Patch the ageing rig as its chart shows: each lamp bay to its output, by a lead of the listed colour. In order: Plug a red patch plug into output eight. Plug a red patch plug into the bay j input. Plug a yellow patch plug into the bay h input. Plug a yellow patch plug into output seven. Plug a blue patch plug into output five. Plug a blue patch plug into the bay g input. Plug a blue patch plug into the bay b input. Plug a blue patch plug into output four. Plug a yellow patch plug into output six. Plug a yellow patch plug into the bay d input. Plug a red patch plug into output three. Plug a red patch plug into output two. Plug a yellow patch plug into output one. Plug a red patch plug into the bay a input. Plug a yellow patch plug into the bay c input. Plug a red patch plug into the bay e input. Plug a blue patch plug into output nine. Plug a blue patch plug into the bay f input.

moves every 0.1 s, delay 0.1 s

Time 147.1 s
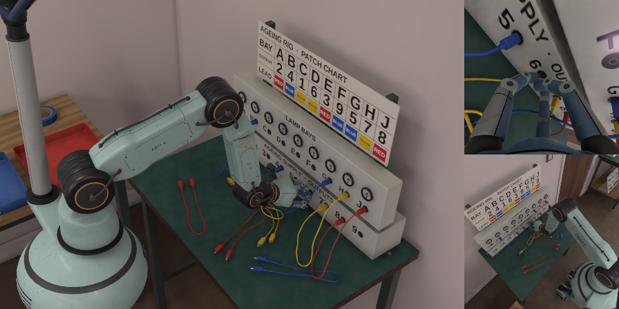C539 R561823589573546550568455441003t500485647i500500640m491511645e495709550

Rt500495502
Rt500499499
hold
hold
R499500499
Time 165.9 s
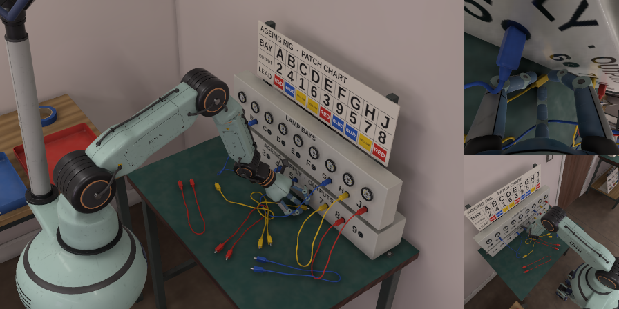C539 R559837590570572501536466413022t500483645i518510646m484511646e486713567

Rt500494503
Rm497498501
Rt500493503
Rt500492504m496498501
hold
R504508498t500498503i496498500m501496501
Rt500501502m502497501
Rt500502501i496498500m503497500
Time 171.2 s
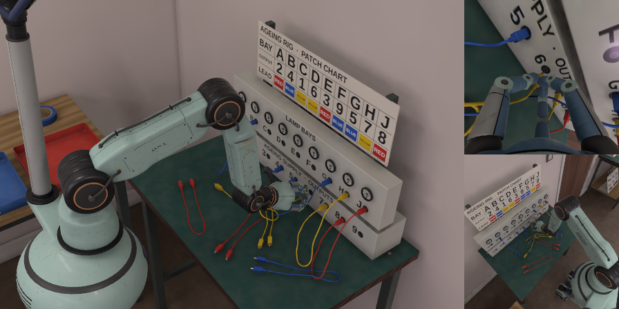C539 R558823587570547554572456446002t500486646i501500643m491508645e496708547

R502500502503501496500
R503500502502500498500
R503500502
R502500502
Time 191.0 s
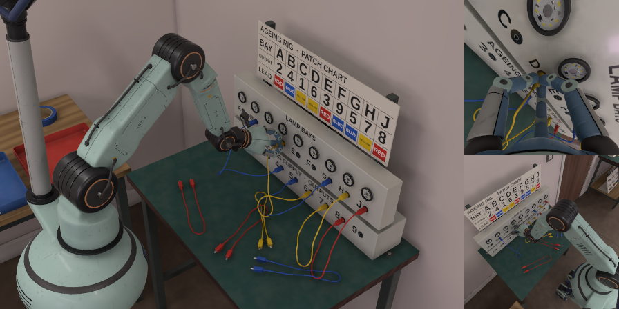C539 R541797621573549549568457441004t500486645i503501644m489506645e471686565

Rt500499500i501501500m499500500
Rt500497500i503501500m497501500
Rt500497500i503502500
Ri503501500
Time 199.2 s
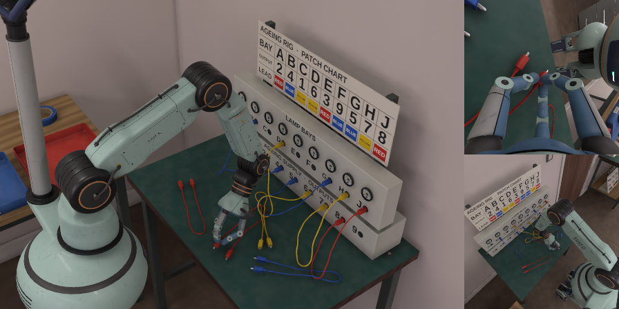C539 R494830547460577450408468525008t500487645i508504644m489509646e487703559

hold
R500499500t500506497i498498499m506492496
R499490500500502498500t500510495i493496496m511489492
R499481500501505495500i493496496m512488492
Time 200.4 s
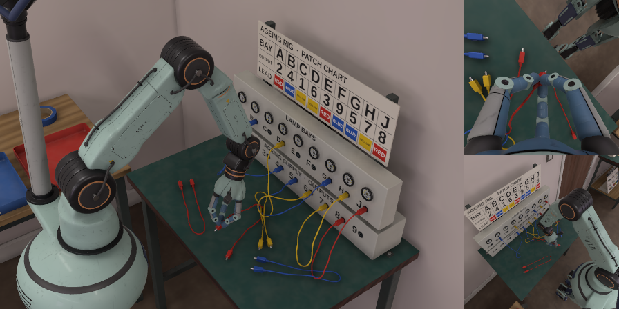C539 R495816553475593472425500566005t500487645i505502644m489508645e476680550

R503491522507525485500
R503493523508525486500t499513493m513484490
R504495524509526487500t499512493i499499500m512485490
R504496525510526488500t499512493
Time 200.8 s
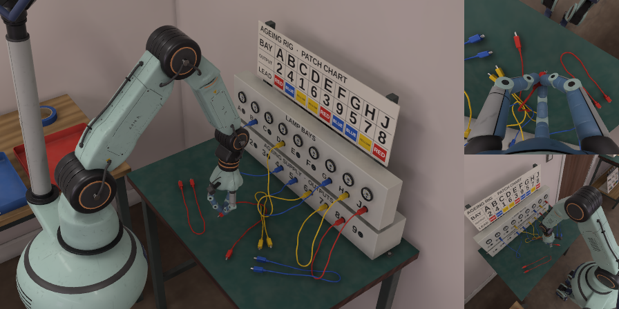C539 R497812563491599489455506589005t500488645i505502644m489508646e469673548

R504498526511526489500t499512493i500500501
R504499527512527490500t499513493i499499500m513484489
R505499528512526492500t499515492i497498498m515482487
R505500528513526493500t499516490i494496496m517481485
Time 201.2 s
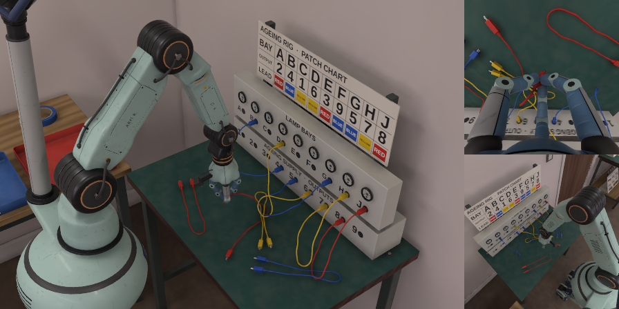C539 R499811575507600505495496600005t500488645i506502644m489508646e464670549

R506502529514527494500t499517490i493496496m518481485
R506503529515527495500t499517490i494496497
R505503530516526495500t498516491i495497497m517481485
R505504531517526496500t498516491
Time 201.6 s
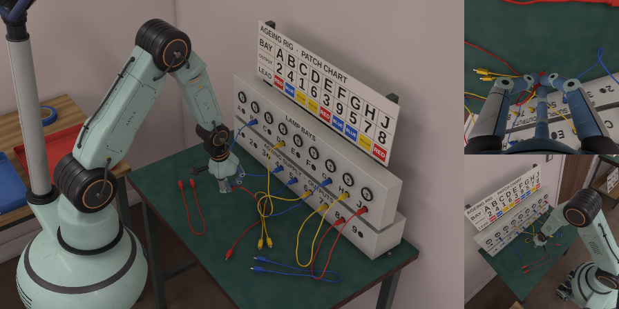C539 R502812587521596519532475591005t500488645i505502644m489508646e463671553

R506504532518526498500t498516490i496497497
R507506530519526499500t498516490i496498498
R507507529520525499500t498516490i497498498m517480485
R507507529520524500500t498516491
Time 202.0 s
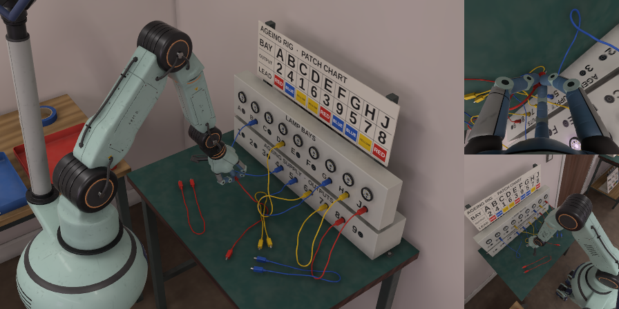C539 R506813601535588532562453562005t500488644i505502644m489508646e464676560

R508507528520523501500t498516491m516480485
R508509528522523501500t498516491
R509510526523522501500t498516491i497498499
R509510524523522502500t498516491
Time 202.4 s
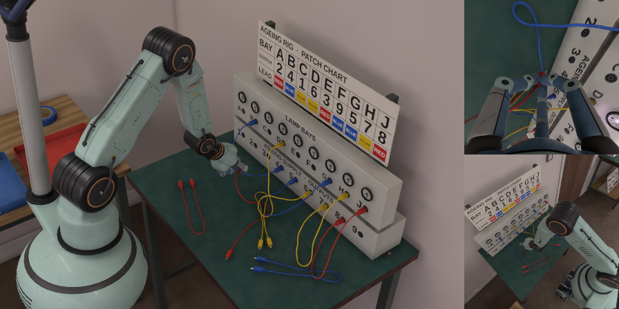C539 R510816614548577542578440519005t500488645i505502644m489508646e465684568

R509510522523521502500t498516491
R510511521524519502500t498516491
R510511517523517502500t498516491
R510510514521515502500t498516491m516480485
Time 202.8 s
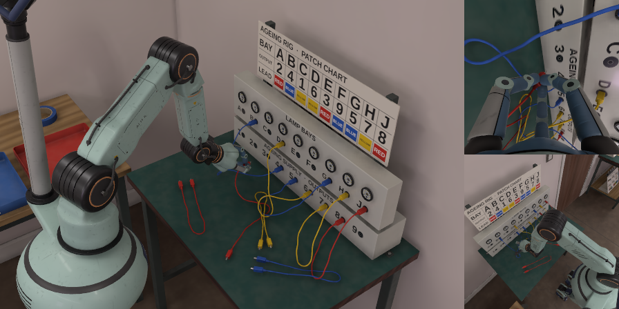C539 R515820624561562549579444473005t500488645i505502644m489508646e466696577

R514507513516511501500t498516491
R517505514511508501500t498516491
R519503513t499513493i499499499m514482488
R517501511t498515491i498499498m516481486
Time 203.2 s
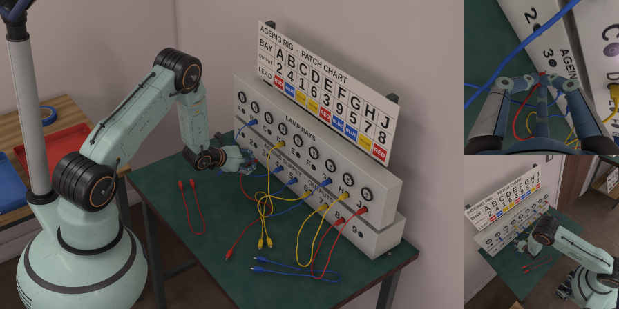C539 R521823631569551552573456447005t500488645i505502644m489508646e468706581

R511500507500500500500t499512494i500501500m513484490
Rt499512494
Rt499512493m513484489
Rt499513493
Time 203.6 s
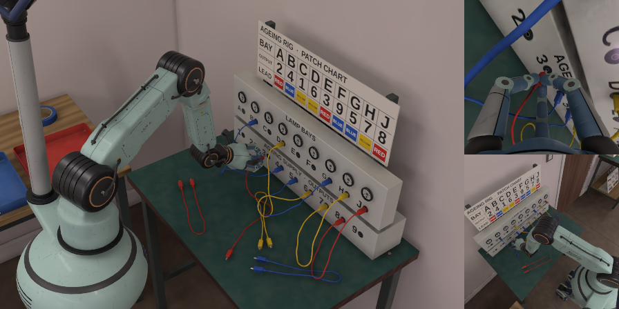C539 R526823634569551552572457446005t500487645i506502644m489508646e469707581

hold
hold
R502501501498502503500
R504501502497505505500
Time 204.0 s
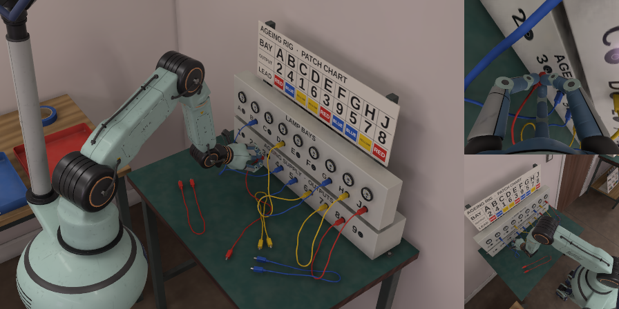C539 R526823634569551552572457446005t500487645i506502644m489508646e469707581

R504500502497504504500t499513492i499499499m514483488
R503500502t499513493i500499500m513484489
R503500502t499512493
R503500502t499512493
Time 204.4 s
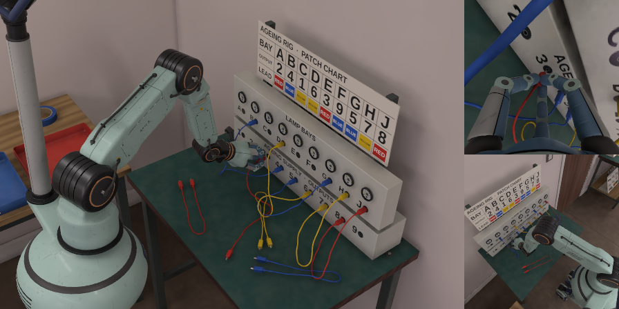C539 R527824634569556546572458444005t500487645i506502644m489508646e469706581

R503500503t499512494
R504500503t499513493
R505501503t499513493
R505500504t499514492i498499499m515483487
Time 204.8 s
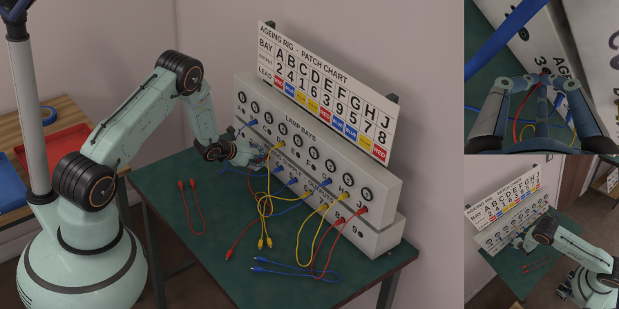C539 R529824635569556546572458444006t500487645i506502644m489507646e469706581

R505500504t499516491i496498498m517482486
R506500504t499517490i494497496m518482485
R506501504t498516491i495497497m517482486
R506501505t498516491
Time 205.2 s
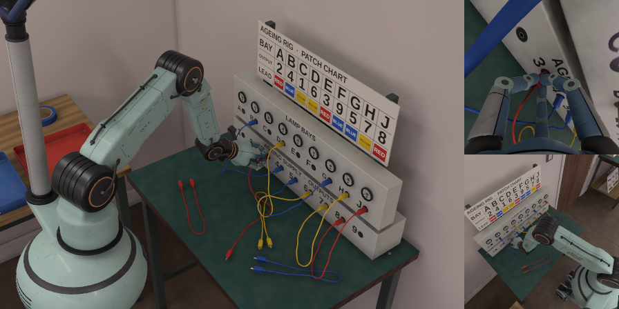C539 R529824636568557546572459444005t500487645i506502644m489507645e469707581

R507501505t498516491i496498498
R507501505t498516491
R506502504t498516491i497498499
Rt500514493i485493489m520488487
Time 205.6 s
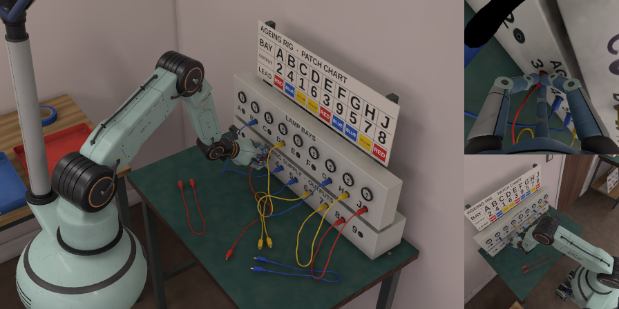C539 R530824636569556546572459444005t500487645i505501644m489507645e469707581

R501501501
R497501499
R499502500
R501501501
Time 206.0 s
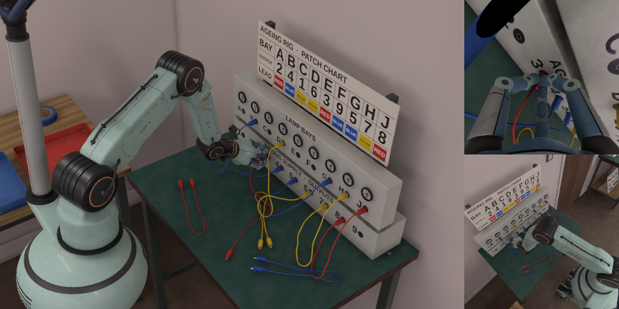C539 R530824636569556546572459444004t500487645i504501643m489508646e469707581

Ri488493491m519486486
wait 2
R501502501t500507496i494497496m510493494
Rt500501500i500500501m501500500
Rt500498500i502501500m498501500
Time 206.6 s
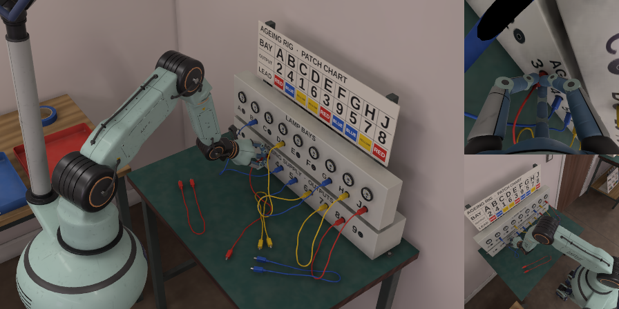C539 R530824636569556546572458444005t500487645i504501643m489508646e469707581

Rt500496500i504502500m497502500
R501501501i503502500
hold
Rt500501500i505503501m499500500
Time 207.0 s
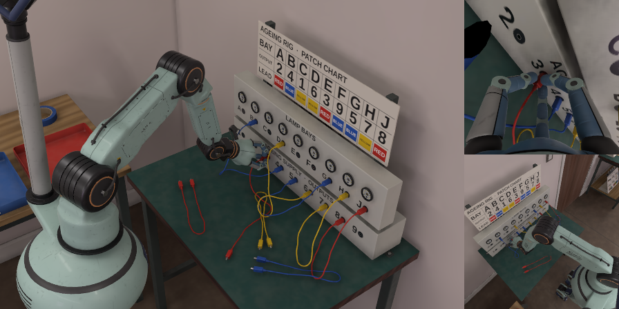C539 R531824637569556546572458444012t500483645i507503643m486510646e469707581

Rt500500501i507504502m499499500
R499500499t500499501i507504503m498499500
R498500498t500498501i505504503
R498500498i503502502
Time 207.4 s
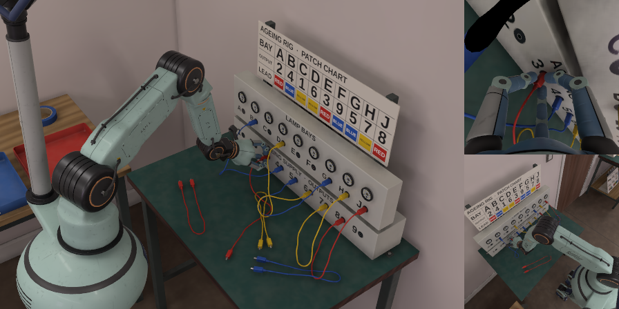C539 R530824636569556546572458444018t500483646i514507645m485509646e469707581

hold
Rt500499500i501501500
Ri501501500
hold
R494497497t500498500i502501500m498501500
R485492490
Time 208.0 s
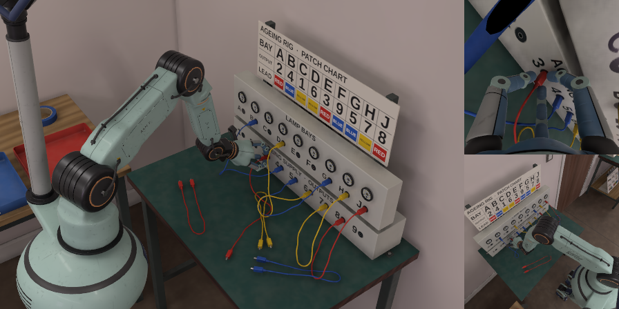C539 R530824636569556546572458444021t500481646i516509646m484509646e469707581

R478489485499497500500
R477489483497491501500
R474491481495485502500
R470492478493481503500
